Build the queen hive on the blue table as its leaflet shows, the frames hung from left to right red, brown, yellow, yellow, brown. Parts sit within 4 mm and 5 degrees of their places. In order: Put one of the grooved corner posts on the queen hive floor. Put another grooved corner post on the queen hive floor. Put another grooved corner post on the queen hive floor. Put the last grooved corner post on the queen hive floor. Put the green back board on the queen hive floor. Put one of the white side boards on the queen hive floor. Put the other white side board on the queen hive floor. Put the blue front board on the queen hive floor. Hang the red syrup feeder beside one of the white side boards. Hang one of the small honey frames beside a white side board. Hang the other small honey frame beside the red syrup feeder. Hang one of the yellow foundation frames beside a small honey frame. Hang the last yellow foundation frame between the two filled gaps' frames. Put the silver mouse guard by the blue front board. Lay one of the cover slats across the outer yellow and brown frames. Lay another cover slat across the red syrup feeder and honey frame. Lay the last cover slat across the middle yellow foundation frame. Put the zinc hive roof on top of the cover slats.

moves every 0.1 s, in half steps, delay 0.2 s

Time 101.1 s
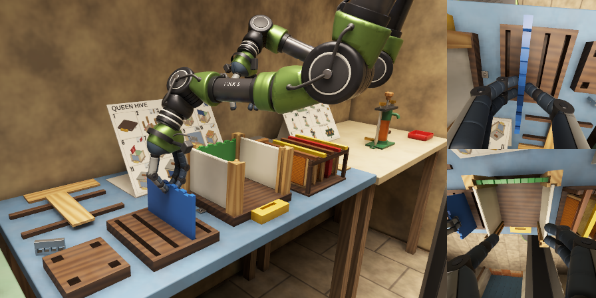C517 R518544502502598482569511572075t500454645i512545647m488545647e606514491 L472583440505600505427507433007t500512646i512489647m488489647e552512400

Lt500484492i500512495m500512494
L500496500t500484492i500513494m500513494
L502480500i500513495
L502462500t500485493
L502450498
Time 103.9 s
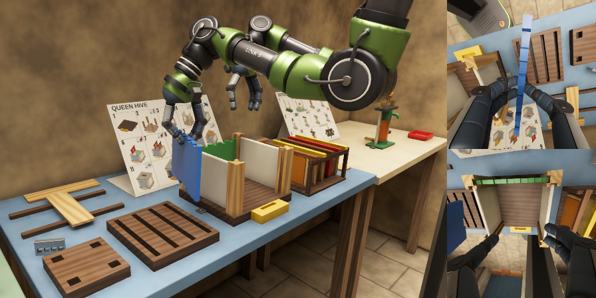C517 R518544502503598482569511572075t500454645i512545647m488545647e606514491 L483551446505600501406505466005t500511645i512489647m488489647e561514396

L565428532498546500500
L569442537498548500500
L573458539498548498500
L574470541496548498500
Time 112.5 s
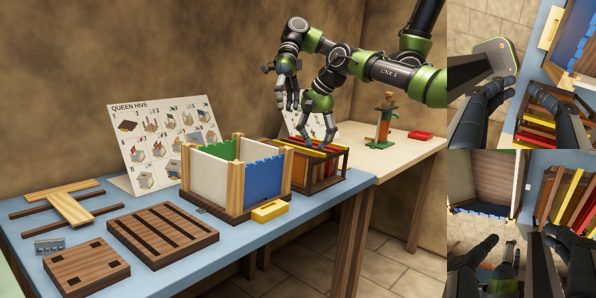C517 R551544506506598483553512584075t500454645i512545647m488545647e638514513 L569566481507600494419509559019t500518645i512483647m488483647e628516403

hold
hold
hold
hold
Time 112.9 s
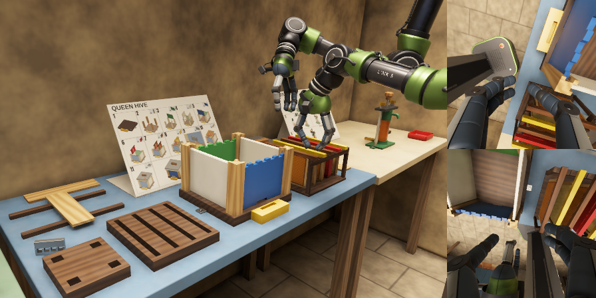C517 R550544506506598483553511584075t500454645i512545647m488545647e638514513 L568566481507600494420509559019t500518645i512483647m488483647e628516403

hold
hold
hold
hold
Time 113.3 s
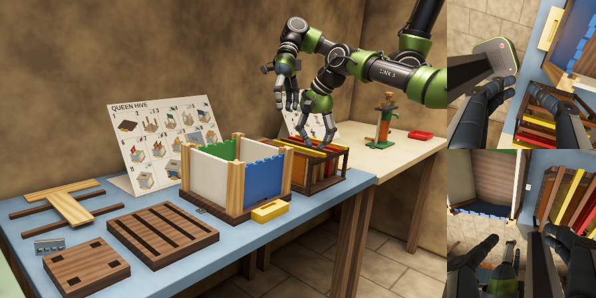C517 R550544506506598483553512584075t500454645i512545647m488545647e638514513 L569566481507600494420509559019t500518645i512483647m488483647e628516403

hold
R515508511502502500500t500506500i500494500m500494500 L500504478500492502500t500503500i500497500m500497500
R526518527504504500500t500512500i500488500m500488500 L496510455500484502500
R544534548508508501500t500512500i500488500m500488500 L491518423500472504500i500498500m500498500
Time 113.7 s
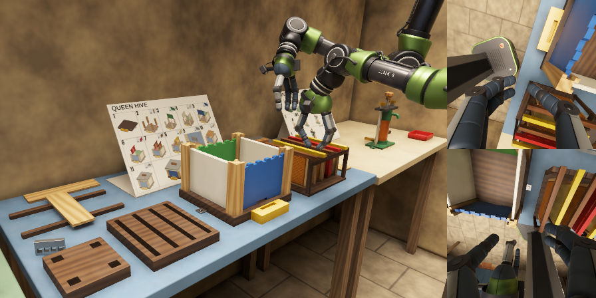C517 R550544506506598483553511584075t500454645i512545647m488545647e638514513 L568566481507600494419509559019t500518645i512482647m488483647e628516403

R556544564512512499500t500512500i500488500m500488500 L489522407499466506500
R569554575514514499500t500512500i500488500m500488500 L493522409499466506500
R575556579514516499500t500512500i500488500m500488500 L495518427497472506500
R578558584514516499500t500501500i500499500m500499500 L498510456
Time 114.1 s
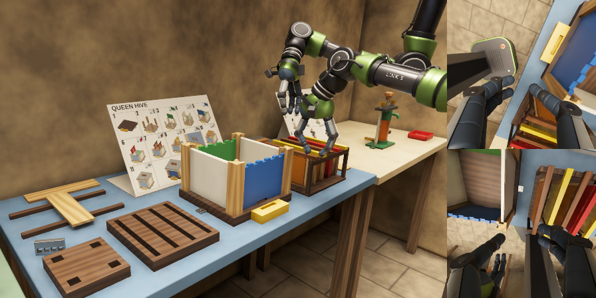C517 R558551516505599488558507581044t500469645i512530647m488530647e647515512 L566570467506600495410507543024t500521645i512480647m488480647e634515395

R578560584514516497500t500506499i500495499m500495499
R578560584516516498500t500502500i500498500m500498500
R577560582516516498500t500508499i500493499m500493499
R575558577516514500500t500502500i500498500m500498500
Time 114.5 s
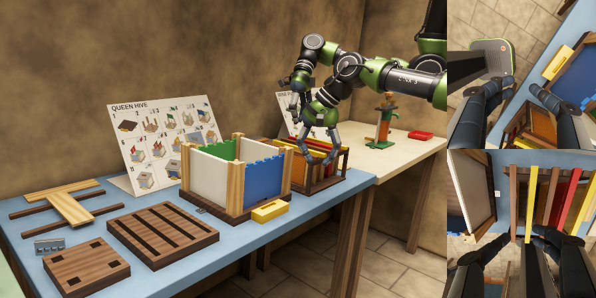C517 R570560528505600494565501576033t500475645i512525646m488525646e657516508 L566571461505600494407506537024t500521645i512480647m488480647e636515393

R570556571516514500500t500503499i500497499m500497499
R557548556514512499500t500509497i500493498m500493498
R542536540510510499500t500501500i500499500m500499500
R524522522t500505499i500496499m500496499
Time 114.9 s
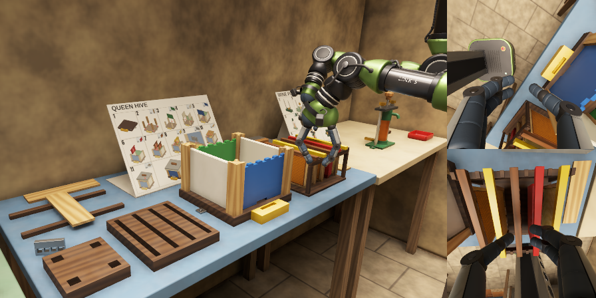C517 R582570542505600502571495570024t500480644i512521646m488521646e663515504 L566571461504600494407506537024t500521645i512480647m488480647e636515393

R511510509504502498500t500495502i500502501m500502501
Ri500502501m500502501
hold
R502498498
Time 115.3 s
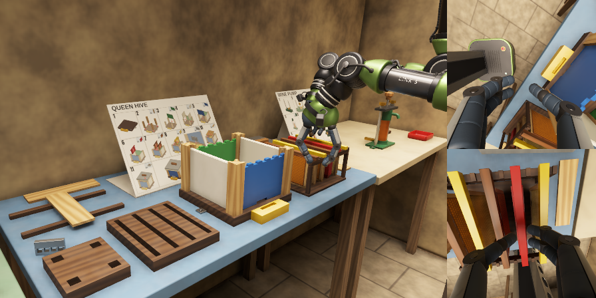C517 R586574546506600505573492568019t500482644i512518645m488518645e664515502 L566571461504600494407506537024t500521645i512480647m488480647e636515393

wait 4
R502498498
hold
hold
R504516500
R504534500
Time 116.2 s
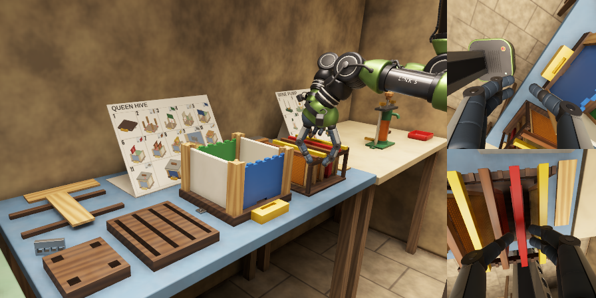C517 R586574546507600506573491568023t500479645i512520646m488520646e664515502 L566571461504600494407506537024t500521645i512480647m488480647e636515393

R504548500500500502500
R502546498
R502532498
hold
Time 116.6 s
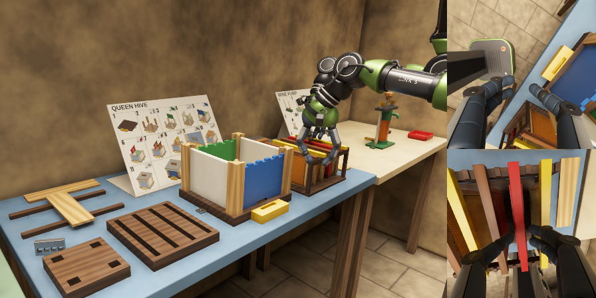C517 R586579546506600506573492568023t500479645i512520646m488520646e664515502 L566571461504600494407506537024t500521645i512480647m488480647e636515393

hold
Rt500503500i500497500m500497500
Rt500504500i500496500m500496500
Rt500504500i500496500
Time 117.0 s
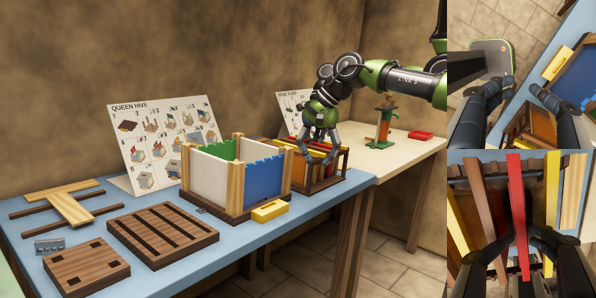C517 R586582546506600506573492568023t500479645i512520646m488520646e664515502 L566571461504600494407506537024t500521645i512480647m488480647e636515393

Rt500504500i500496500m500496500
Rt500504500i500496500m500496500
Rt500504500i500496500m500496500
Rt500502499i500499499m500499499
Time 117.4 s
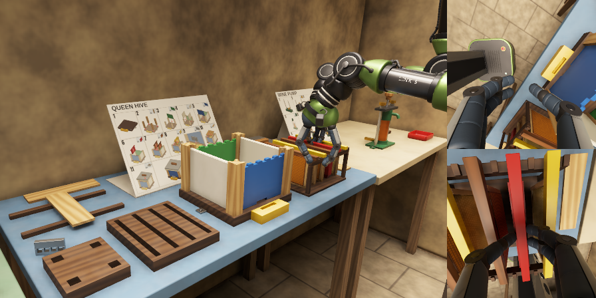C517 R586582546506600506573492568013t500484646i512515647m488515647e664515502 L566571461504600494407506537024t500521645i512480647m488480647e636515393

Rt500508497i500494498m500495498
Rt500513494i500490496m500490496
Rt500515493i500488495m500488495
R500496500i500488495m500488495
R500482500
R502462498
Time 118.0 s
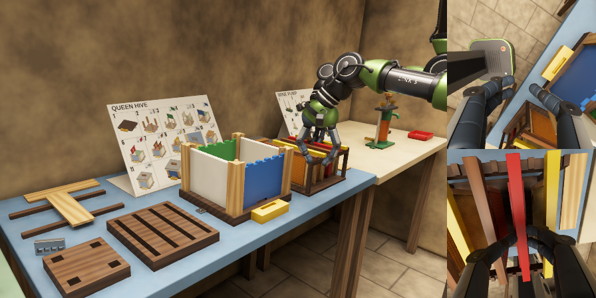C517 R586583546506600506573492568011t500486644i512514646m488514646e664515502 L566571461504600494407506537024t500521645i512480647m488480647e636515393

R502436498
R502414498
R502400498
R502394498
